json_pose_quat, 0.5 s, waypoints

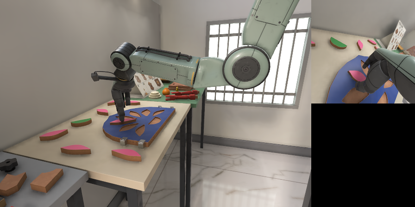R 452 408 55, 0 0 -100, 100 8 0, 34, tips 19 19 148, 19 93 150, 8 52 89, -13 48 79. Base. Camera -261 410 302, 94 -20 -28, -22 -98 -4
{"arm": {"position": [0.452, 0.408, 0.055], "rotation": [0.001, -0.677, -0.736, 0.000], "gripper": 0.034, "thumb": [0.019, 0.019, 0.148], "index": [0.019, 0.093, 0.150], "middle": [0.008, 0.052, 0.089], "ring": [-0.013, 0.048, 0.079]}, "base": [0.000, 0.000, 0.000]}

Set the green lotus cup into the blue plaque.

{"arm": {"position": [0.521, 0.567, 0.053], "rotation": [0.053, -0.604, -0.794, -0.041], "gripper": 0.035, "index": [0.019, 0.094, 0.150], "ring": [-0.013, 0.048, 0.080]}}
